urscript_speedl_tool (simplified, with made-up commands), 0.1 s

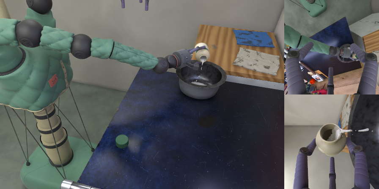R 285 561 1001, 83 5 55, 27 84 -47, 78. L -21 324 969, 0 100 0, 28 0 96, 102. Camera 1628, 0 64 77, 100 0 0

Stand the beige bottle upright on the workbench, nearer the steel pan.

right: speedl(in_tool([0.000, 0.000, 0.000, 0.00, 0.00, -0.12]), a=5)
right: rq_move(75)
left: speedl(in_tool([0.000, 0.000, 0.000, 0.00, 0.00, 0.00]), a=5)
left: rq_move(0)
